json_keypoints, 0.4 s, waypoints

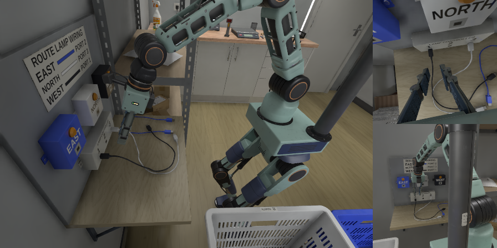R 648 114 1017, 35 2 -94, 1 -100 -1, 30. Base. Camera 548 580 1426, -17 -76 -62, -98 16 7
{"arm": {"points": [605.9, 112.2, 1129.3, 647.4, 139.6, 1017.3, 648.2, 89.2, 1016.6]}, "base": [0.0, 0.0, 0.000]}

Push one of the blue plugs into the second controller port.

{"arm": {"points": [604.9, 76.3, 1113.7, 621.8, 99.3, 994.5, 643.0, 53.8, 999.4]}, "base": [0.1, 0.0, 0.000]}
